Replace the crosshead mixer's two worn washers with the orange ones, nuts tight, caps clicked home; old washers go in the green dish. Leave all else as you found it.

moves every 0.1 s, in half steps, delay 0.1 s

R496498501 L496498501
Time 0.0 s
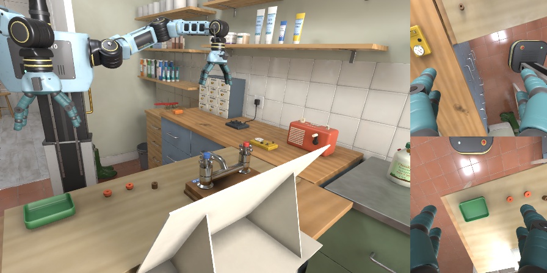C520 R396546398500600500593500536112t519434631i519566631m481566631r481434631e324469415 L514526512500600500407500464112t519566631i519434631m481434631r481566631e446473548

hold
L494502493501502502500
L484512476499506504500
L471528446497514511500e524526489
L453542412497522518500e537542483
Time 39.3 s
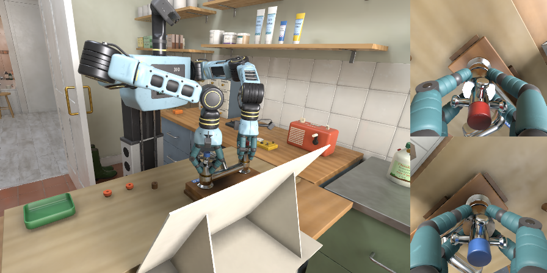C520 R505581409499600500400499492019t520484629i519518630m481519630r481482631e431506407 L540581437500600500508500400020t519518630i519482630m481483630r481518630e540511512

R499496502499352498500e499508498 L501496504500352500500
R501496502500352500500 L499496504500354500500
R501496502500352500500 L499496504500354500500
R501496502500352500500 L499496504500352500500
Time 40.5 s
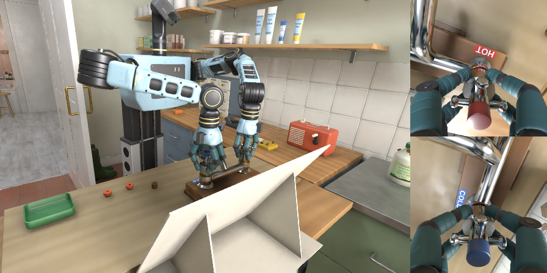C520 R505580409500600500588500452018t520483629i519518630m481518630r481482631e429510406 L540580437500600500547500588020t519518630i519482631m481483630r481518630e535503510

hold
hold
hold
R499498504i501474487m501477489r501527486 Lt499484494i501526488m501525488r501474488
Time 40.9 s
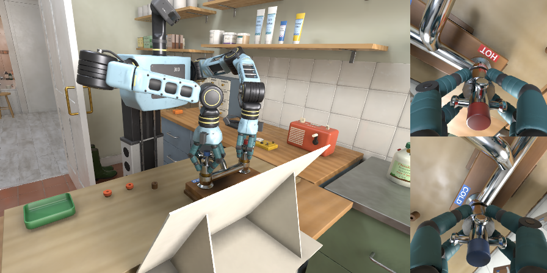C520 R505580409500600500594500465018t520483629i519518630m481518630r481482631e429511406 L540580437500600500534500594020t519518630i519482630m481483630r481518630e535502510

hold
R499490504 L499490504
R499478504t498513495i501474487m501477489r501527486 L499476504
R499462502i501474487m501477489r501527486e501478504 L500462506
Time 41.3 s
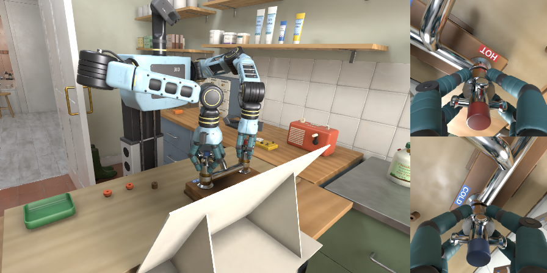C520 R505580409500600500594500465018t520483629i519518630m481518630r481482631e429511406 L540580436500600500535500594020t519518630i519482630m481483630r481518630e535502510

R496450499500502500500i501474487m501476489r501527487e497476503 L505450511
R486452489500506500500i501473487m501476489r501527487 L519454521
R472470475500510500500i501473487m501476489r501527487 L540472536
R454502458500516500500i501473487m501476489r501527487 L562504552
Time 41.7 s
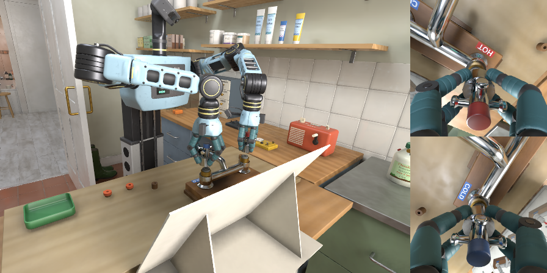C520 R503573408500600500593500463019t519483629i519518630m481518630r481482631e428507406 L542572438500600500535500594020t519518630i519482630m481483630r481518630e535499512

R441532443500520500500i501474487m501476489r501527487 L581534568i501526488m501525488r501474488
R432558433499524502500i501474487m501476489r501527486 L594558576i501526488m501525488r501474488
R427576430499526502500i501473487m501476489r501527486 L597574579i501526488m501525488r501474488
R430584433498526501500i501473487m502476489r501527486 L591580575i501526488m501525488r501474488
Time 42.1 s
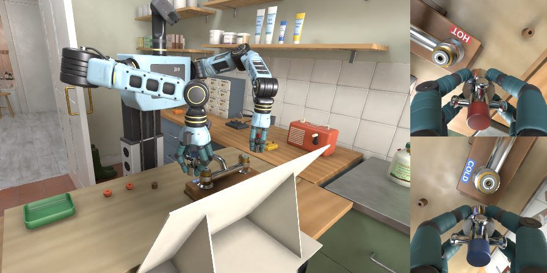C520 R494579398500600500588500453019t519483629i519518630m481518630r481482630e419510405 L556579448500600500535500594020t519518630i519482630m481483630r481518630e543499520

R437584442500524500500i501473487m502476489r501527486 L579580568i501526488m501525488r501474488e539550538
R451576454500520500500i502474487m502476489r502527486 L563574556i501526488m501525488r501474488e531554528
R465566469498516501500i502474487m502476489r502527486 L546566542i501526488m501525488r501474488e525558522
R478554482498512501500i502473487m502476489r502527486 L530556529i501526488m501525488r501474488e516552512
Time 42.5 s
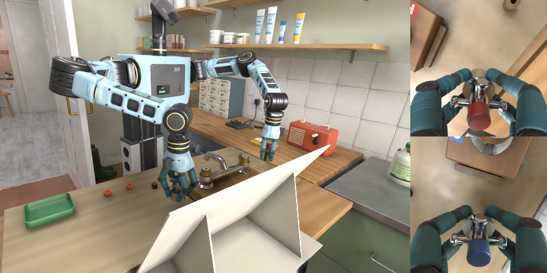C520 R484593387500600501581501441018t519483629i519518630m481518630r481482630e412516404 L569592459499600500535500594020t519518630i519482630m481483630r481518630e550506527

R489540493i502473487m502476489r502527486 L515542514i501526488m501525488r501474488
R494524500i502473487m502476489r502527486 L504528507i501526488m501525488r501474488
Ri502474487m502476489r502527486 Li502526488m502525488r502474488
R499502502i502474487m502476489r502527486 Li502526488m502525488r502474488
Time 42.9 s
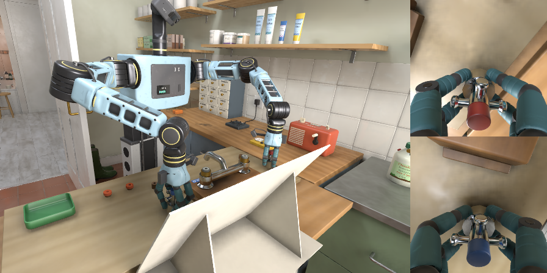C520 R482600385500600500578501438018t519483629i519518630m481518630r481482630e412519404 L572600461500600500535500594020t519518630i519482630m481483630r481518630e552513529

Ri502473487m502476489r502527486 Li502526488m502525488r502474488
Ri502473487m502476489r502527486 Li502526487m502525487r502474487
Ri502473487m502476489r502527486 Li502526487m502525487r502474487
Rt499513495i502475488m502477490r502526487 Li502526487m502525487r502474487
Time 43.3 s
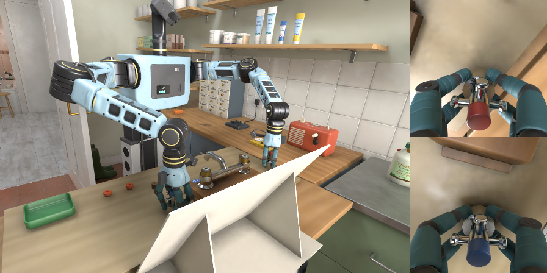C520 R482601385500600500578500438018t519483629i519518630m481518630r481482630e412519404 L572600461500600500535500594020t519518630i519482630m481483630r481518630e552513529

Rt499506498i501487495m501489496r501513495 Li502526488m502525488r502474488
Rt500499500i500501500m500501500r500499500 Li502526488m502525488r502474488
Rt500498500i500502500m500502500r500498500 Li502526488m502525488r502474488
Rt500496500i500504500m500504500r500496500 Li502526487m502525487r502474487
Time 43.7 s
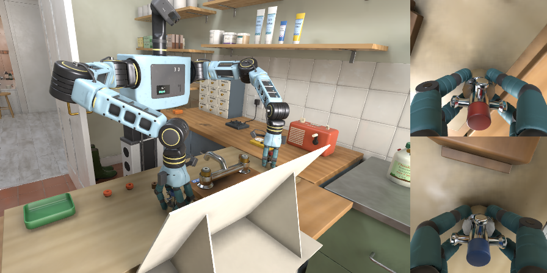C520 R482601385500600500578500438022t519482630i519519630m481520630r481480631e412519404 L572600461500600500535500594020t519518630i519482630m481483630r481518630e552513529

Rt500493500i500507500m500507500r500493500 Li502526487m502525487r502474487
Rt499492501i500508500m500508500r500492500 Li502526487m502525487r502474487
Ri500505500m500505500r500495500 Li502526488m502525488r502474488
Li502526488m502525488r502474488
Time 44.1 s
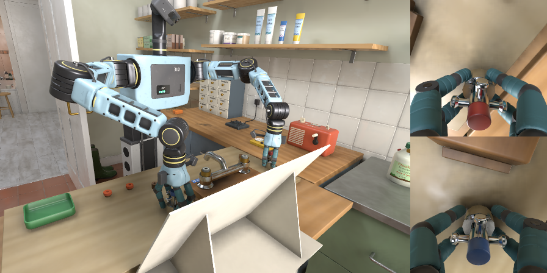C520 R482600385500600500578500438036t519474630i519526631m481527630r481473631e412519404 L572600461500600500535500594020t519518630i519482630m481483630r481518630e552513529

R499490502 Li502526487m502525487r502474487
R499476502 Li502526487m502525487r502474487
R499450502 Li502526487m502525487r502474487
R499426504e488474502 Li502526487m502525487r502474487
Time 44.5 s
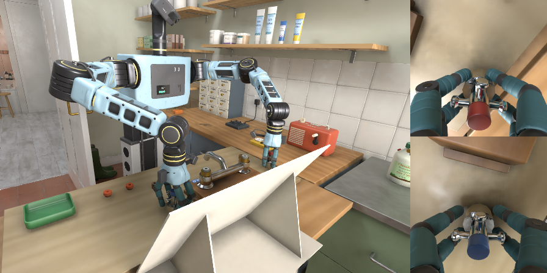C520 R482598385500600500578500438039t518472631i519527631m481528630r481472631e412518404 L572600461500600500535500594020t519518630i519482630m481483630r481518630e552513529

R499404504e490462503 Li502526487m502525487r502474487
R502388506m500500501 Li502526487m502525487r502474487
R513386517 Li502526487m502525487r502474487
R535386531 Li502526487m502525487r502474487
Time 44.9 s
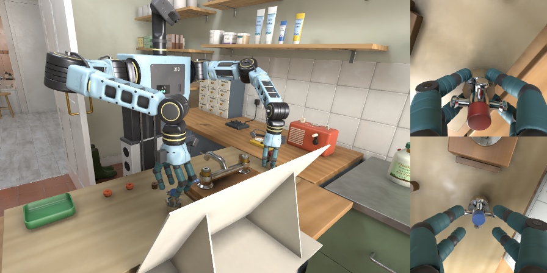C520 R482583386500600500578500438039t518472631i519527631m481528631r481472631e409513404 L572600461500600500535500594020t519518630i519482630m481483630r481518630e552513529

R563402556 Li502526487m502525487r502474487
R589422580 Li502526487m502525487r502474487
R609448597500500500500 Li502526487m502525487r502474487
R620468606e616476519 Li502526487m502525487r502474487
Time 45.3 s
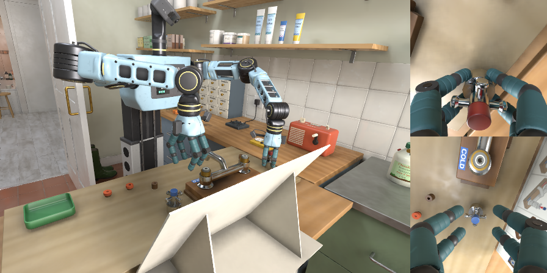C520 R493567395500600500578500438039t518472631i519527631m481528631r481472631e415507405 L572600461500600500535500594020t519518630i519482630m481483630r481518630e552513529

R623490609e623484528 Li503526487m503525487r502474487
R623504609e629492539 Lt498484494i503526487m503525487r503474487
R618520608e626508545 Li503526487m503525487r503474487
R615530605e623516555 Li503526487m503525487r503474487
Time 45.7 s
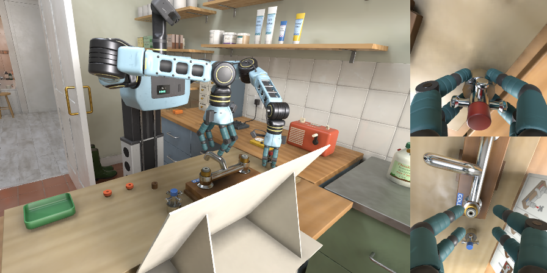C520 R514565413499600500578501438039t518472631i519527631m481528631r481472631e435504409 L572600461500600500535500594020t519518630i519482630m481483630r481518630e552513529

R606540595e614524560 Lt499484494i503526487m503525487r503474487
R594546584 Li503526487m503525487r503474487
R572552566 Li503526487m503525487r503474487
R550556548 Li503526487m503525487r503474487
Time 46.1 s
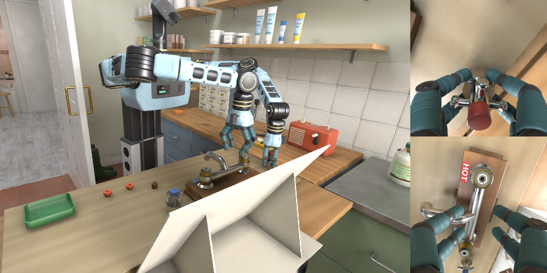C520 R532572428499600500578501438039t518472631i519527631m481528631r481472631e455507418 L572600461500600500535500594020t519519630i519482630m481483630r481518630e552513529

R527552527 Li503526487m503525487r503474487
R512544513 Li503526487m503525487r503474487
R501530504 Li503526487m503525487r503474487
Li503526487m503525487r503474487
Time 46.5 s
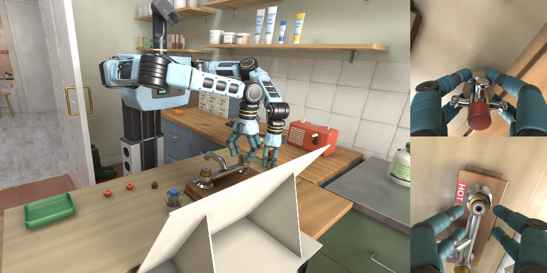C520 R537580433499600500578501438039t518472631i519527631m481528631r481472631e462512424 L572600461500600500535500594020t519519630i519482630m481483630r481518630e552513529

Li503526487m503525487r503474487
Li503526487m503525487r503474487
Li503526487m503525487r503474487
Li503526487m503525487r503474487
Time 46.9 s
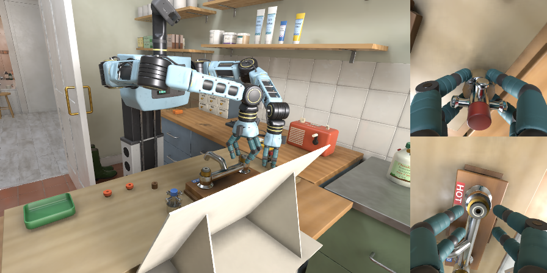C520 R537581433500600500578500438039t518472631i519527631m481528631r481472631e462513424 L572600461500600500535500594020t519519630i519482630m481483630r481518630e552513529

Li503526487m503525487r503474487
Li503526487m503525487r503474487
R496500499 Li503526487m503525487r503474487
Li503526487m503525487r503474487
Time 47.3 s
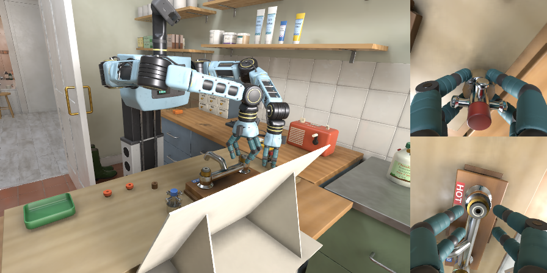C520 R537581433500600500578500438039t518472631i519527631m481528631r481472631e462513424 L572600461500600500535500594020t519519630i519482630m481483630r481518630e552513529

R496500499 Li503526487m503525487r503474487
R496498499 Li503526487m503525487r503474487
Li503526487m503525487r503474487
Li503526487m503525487r503474487
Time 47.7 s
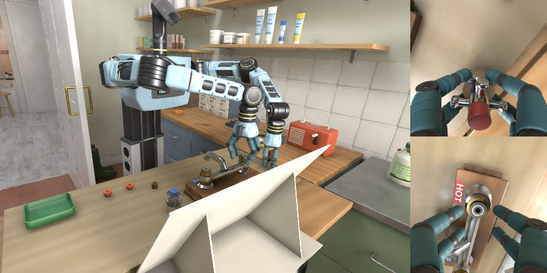C520 R537582433500600500578500438039t518472631i519527631m481528631r481472631e462513424 L572600461500600500535500594020t519519630i519482630m481483630r481518630e552513529

Li503526487m503525487r503474487
Li503526487m503525487r503474487
Rt500504500i500496500m500494499r500505500 Li503526487m503525487r503474487
Rm500494499 Li503526487m503525487r503474487
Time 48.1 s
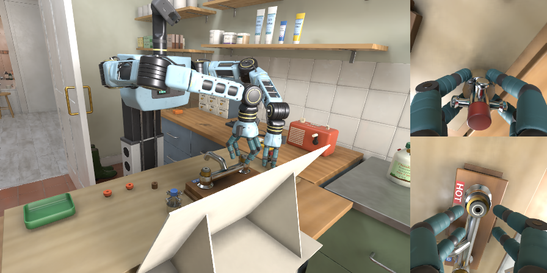C520 R537581433500600500578500438039t518472631i519527631m481528631r481472631e462513423 L572600461500600500535500594020t519519630i519482630m481483630r481518630e552513529

Rt500504500m500495500 Li503526487m503525487r503474487
Rt500504500i500496500m500496500r500505500 Li503526487m503525487r503474487
Rt500504500i500496500m500496500r500505500 Li503526487m503525487r503474487
Rt500504500m500495500 Li503526487m503525487r503474487
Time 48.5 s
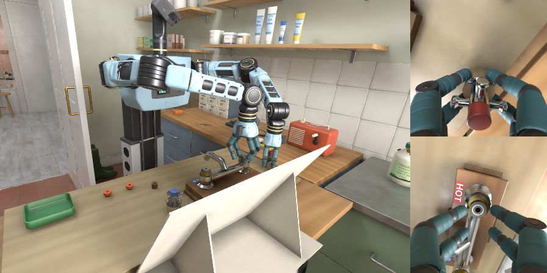C520 R537581433500600500578500438029t518478631i519523631m481522631r481478631e462513423 L572600461500600500535500594020t519519630i519482630m481483630r481518630e552513529

Rt500504500i500496500m500496500r500504500 Li503526487m503525487r503474487
Rt500499500i500496500m500496500r500504500 Li503526487m503525487r503474487
Rm500496500r500504500 Li503526487m503525487r503474487
Ri500501500m500496500r500504500 Li503526487m503525487r503474487
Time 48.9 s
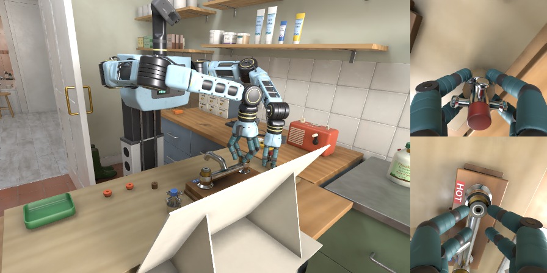C520 R537581433500600500578500438024t518479631i519519631m481517631r481483631e462513423 L572600461500600500535500594020t519519630i519482630m481483630r481518630e552513529

Rm500496500r500504500 Li503526487m503525487r503474487
Rm500496500r500504500 Li503526487m503525487r503474487
Rm500496500r500504500 Li503526487m503525487r503474487
Rm500496500r500504500 Li503526487m503525487r503474487
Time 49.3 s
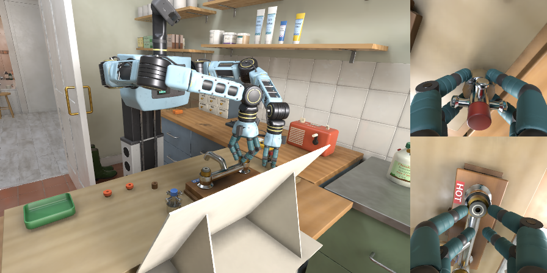C520 R537581433500600500578500438026t518478631i519520631m481512631r481487631e462513423 L572600461500600500535500594020t519519630i519482630m481483630r481518630e552513529

Rm500496500r500504500 Li503526487m503525487r503474487
Rm500496500r500504500 Li503526487m503525487r503474487
Rm500496500r500499500 Li503526487m503525487r503474487
Rt500501500i500498500m500499500r500502500 Li503526487m503525487r503474487
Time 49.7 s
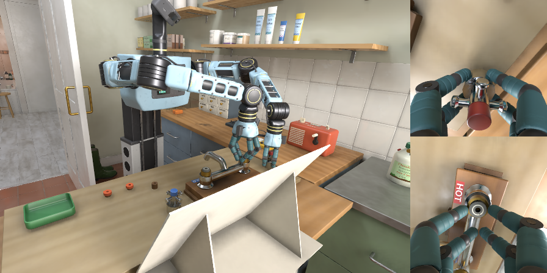C520 R537581433500600500578500438026t518478631i519520631m481508631r481492631e462513423 L572600461500600500535500594020t519519630i519482630m481483630r481518630e552513529

Rt500505499i500493499m500495498r500506498 Li503526487m503525487r503474487
Li503526487m503525487r503474487
Rm500495498 Li503526487m503525487r503474487
R496496501t500503500i500495499m500495498r500505498 Li503526487m503525487r503474487
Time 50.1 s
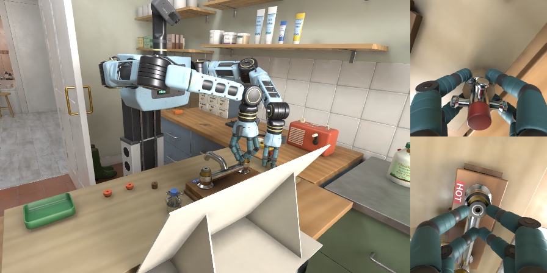C520 R537581433500600500578500438020t518481630i519517631m481507630r481494630e462513423 L572600461500600500535500594020t519519630i519482630m481483630r481518630e552513529

R496490501 Li503526487m503525487r503474487
R496478501500502500500r500506498 Li503526487m503525487r503474487
R489464499500510500500t500504499i500495499m500494498 Li503526487m503525487r503474487
R470454490500526500500 Li503526487m503525487r503474487
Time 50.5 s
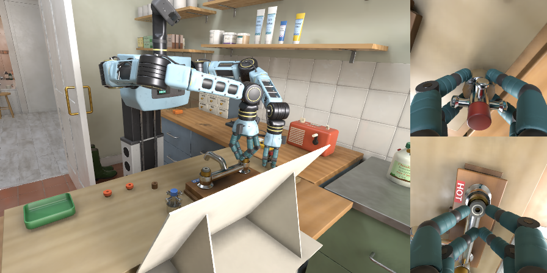C520 R537579433500600500578500437019t518481631i519517631m481506630r481494630e462512423 L572600461500600500535500594020t519519630i519482630m481483630r481518630e552513529

R442452480500546500500 Li503526487m503525487r503474487
R406460464500568500500 Li503526487m503525487r503474487
R377470452500584500500 Li503526487m503525487r503474487
R355484441500596500500e370470437 Li503526487m503525487r503474487
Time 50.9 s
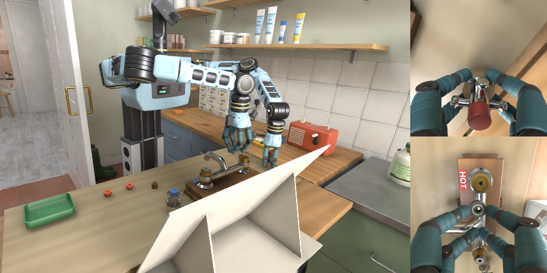C520 R527572429501600499558499418019t518482631i519517631m481506631r481494631e454507418 L572600462500600500535500594020t519519630i519482630m481483630r481518630e552513529

R344494439502602501500e360478446 Li503526487m503525487r503474487
R340502440502606501500 Li503526487m503525487r503474487
R340508440502606501500 Li503526487m503525487r503474487
R342512441501606502500i500494498m500493497r500507497 Li503526487m503525487r503474487
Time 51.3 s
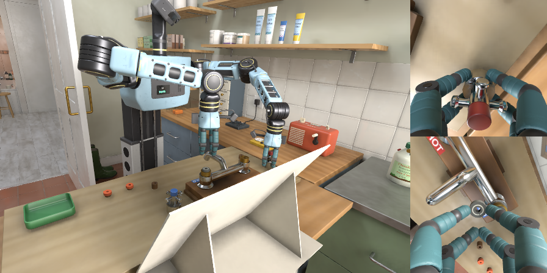C520 R502571418501600500502500400019t518482631i519517631m481506631r481494631e430503408 L572600461500600500535500594020t519519630i519482630m481483630r481518630e552513529

R342516441501606504500 Li503526487m503525487r503474487
R342518441501606504500 Li503526487m503525487r503474487
R340520440501606504500 Li503526487m503525487r503474487
R342522439501604502500 Li503526487m503525487r503474487
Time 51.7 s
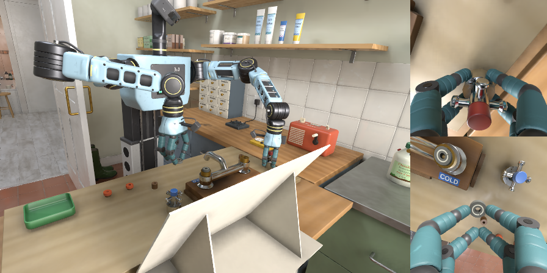C520 R476574408501600500444501417019t518482631i519517631m481506631r481494631e402507406 L572600461500600500535500594020t519519630i519482630m481483630r481518630e552513529

R342524441501604504500 Li503526487m503525487r503474487
R342524441501606504500 Li503526487m503525487r503474487
R342526441501606504500 Li503526487m503525487r503474487
R342528441499606502500e401570586 Li503526487m503525487r503474487
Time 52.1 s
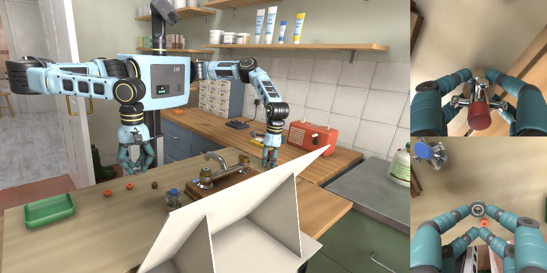C520 R449578397501600501407501464019t518482631i519517631m481506631r481494631e377518414 L571600461500600500535500594020t519519630i519482630m481483630r481518630e552513529

R345530442499606504500e419568585 Li503526487m503525487r503474487
R345530444499604504500 Li503526487m503525487r503474487
R350532445501602504500 Li504526487m503525487r503474487
R361530448499594502500 Li504526487m504525487r503474487
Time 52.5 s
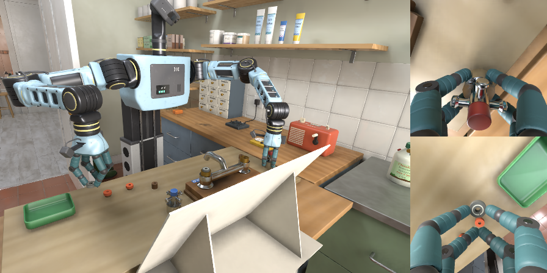C520 R424583387501600501403501524019t518482631i519517631m481506631r481494631e361530429 L571600461500600500535500594020t519519630i519482630m481483630r481518630e552513529

R375528454499584502500e475524547 Li504526487m504525487r503474487
R394524461499572502500e485522534 Li504526487m504525487r504474487
R414522470499558502500 Li504526487m504525487r504474487
R435520478499544502500 Li504526487m504525487r504474487
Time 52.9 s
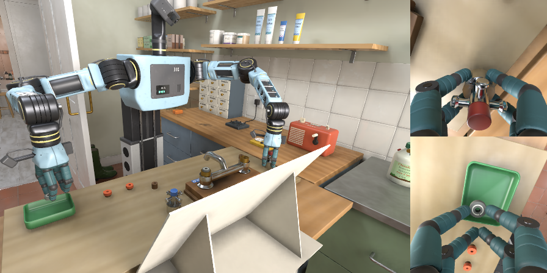C520 R404588379501600500425501566019t518482631i519517631m481506631r481494631e356535439 L572600461500600500535500594020t519519630i519482630m481483630r481518630e552513529

R456516486499530502500 Li504526487m504525487r504474487
R475508493 Li504526487m504525487r504474487
R489502499 Li504526487m504525487r504474487
R496500501501502502500 Li504526487m504525487r504474487
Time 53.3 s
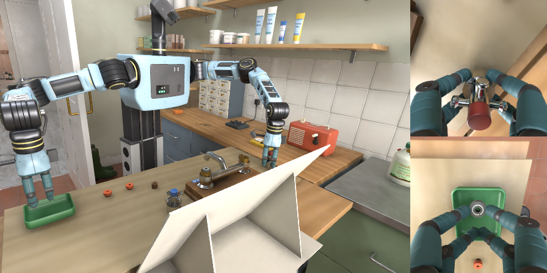C520 R396590376501600500437500578019t518482631i519517631m481506631r481494631e355536441 L572600461500600500535500594020t519519630i519482630m481483630r481518630e552513529

Li504526487m504525487r504474487
Li504526487m504525487r504474487
R499498504 Li504526487m504525487r504474487
R499498504 Li504526487m504525487r504474487
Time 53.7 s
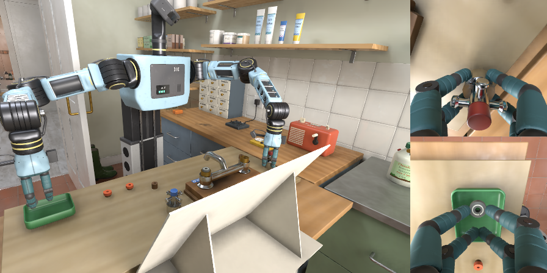C520 R396590376500600501438499578019t518482631i519517631m481506631r481494631e355536441 L572600461500600500535500594020t519519630i519482630m481483630r481518630e552513529

R499508504 Li504526487m504525487r504474487
R501520504498502501500 Li504526487m504525487r504474487
R501528504 Li504526487m504525487r504474487
R501530504 Li504526487m504525487r504474487
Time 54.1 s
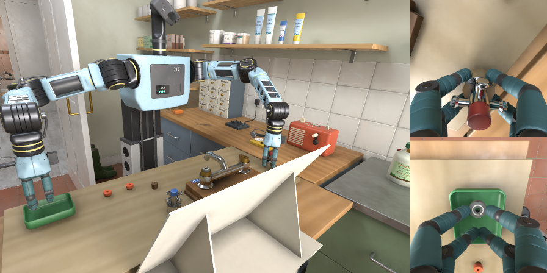C520 R396593376500600500438499579019t518482631i519517631m481506631r481494631e355536441 L572600461500600500535500594020t519519630i519482630m481483630r481518630e552513529

R499530504e502506499 Li504526487m504525487r504474487
R499530504 Li504526487m504525487r504474487
R499526504 Li504526487m504525487r504474487
R499520502 Li504526487m504525487r504474487
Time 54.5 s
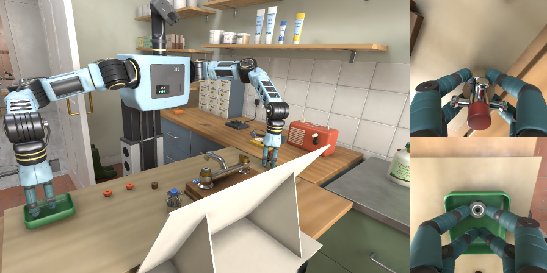C520 R396598376500600500439500579019t518482631i519517631m481506631r481494631e355536441 L572600461500600500535500594020t519519630i519482630m481483630r481518630e552513529

Li504526487m504525487r504474487
Li504526487m504525487r504474487
Li504526487m504525487r504474487
Li504526487m504525487r504474487
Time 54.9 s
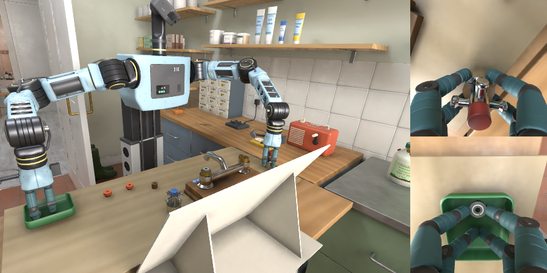C520 R396600376500600500439500579019t518482631i519517631m481506631r481494631e355536441 L572600461500600500535500594020t519519630i519482630m481483630r481518630e552513529

Li504526487m504525487r504474487
Li504526487m504525487r504474487
Li504526487m504525487r504474487
R501498504 Li504526487m504525487r504474487
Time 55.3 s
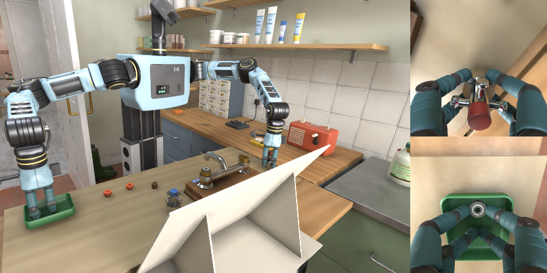C520 R396600376500600500439500579019t518482631i519517631m481506631r481494631e355536441 L572600461500600500535500594020t519519630i519482630m481483630r481518630e552513529

R504498505 Li504526487m504525487r504474487
Li504526487m504525487r504474487
Li504526487m504525487r504474487
Li504526487m504525487r504474487
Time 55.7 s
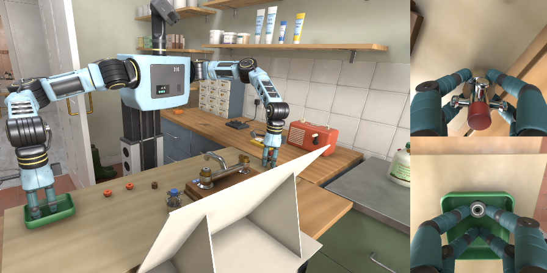C520 R397600376500600500439500579019t518482631i519517631m481506631r481494631e355536441 L572600461500600500535500594020t519519630i519482630m481483630r481518630e552513529

Li504526487m504525487r504474487
Li504526487m504525487r504474487
Li504526487m504525487r504474487
Rt500503499i500495498m500495498r500505498 Li504526487m504525487r504474487
